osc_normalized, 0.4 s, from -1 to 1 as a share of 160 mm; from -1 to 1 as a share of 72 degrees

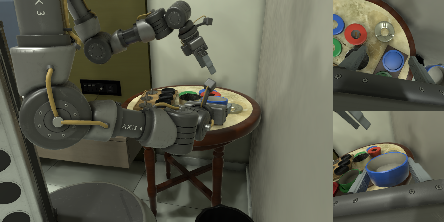R 469 -100 251, 75 64 -15, 65 -76 0, 79. L 543 63 329, 48 -12 -87, -24 -97 0, 96. Base. Camera 56 -697 532, 36 85 -38, 91 -40 -4

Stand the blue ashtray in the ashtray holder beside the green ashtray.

[0.134, 0.449, 0.097, 0.059, -0.067, 0.038, -0.26, -0.241, -0.358, 0.025, -0.004, -0.005, -0.093, -0.74, 0.000, 0.000, 0.000]
